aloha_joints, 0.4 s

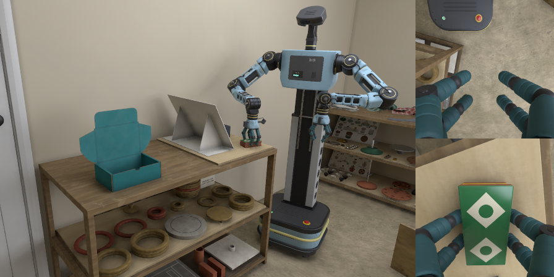R joints 36 41 -62 99 50 -85 -8, 426 -182 37, 0 0 -100, 54 84 0, 48, tips 19 -31 130, 19 34 131, -19 33 131, -19 -31 130. L joints 29 54 -64 131 48 -91 -21, 303 165 90, 1 0 -100, 0 100 0, 34, tips 18 25 131, 19 -25 131, -19 -24 131, -19 24 131. Torso joints 766. Base. Camera 2036 520 565, -82 -50 -28, -53 85 2
[0.514, 0.938, -1.121, 2.294, 0.838, -1.592, -0.372, 0.30, 0.018, 0.025, 0.131, 0.019, -0.025, 0.131, -0.019, -0.024, 0.131, -0.019, 0.024, 0.131, 0.629, 0.717, -1.075, 1.732, 0.880, -1.482, -0.136, 0.43, 0.019, -0.031, 0.130, 0.019, 0.034, 0.131, -0.019, 0.033, 0.131, -0.019, -0.031, 0.130, 0.766, 0.000, 0.000, 0.000]

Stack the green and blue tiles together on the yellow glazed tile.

[0.514, 0.938, -1.122, 2.294, 0.838, -1.593, -0.372, 0.30, 0.018, 0.025, 0.131, 0.019, -0.025, 0.131, -0.019, -0.023, 0.131, -0.019, 0.024, 0.131, 0.630, 0.717, -1.074, 1.731, 0.881, -1.484, -0.136, 0.52, 0.019, -0.037, 0.130, 0.019, 0.040, 0.131, -0.019, 0.040, 0.131, -0.019, -0.038, 0.130, 0.766, 0.000, 0.000, 0.000]
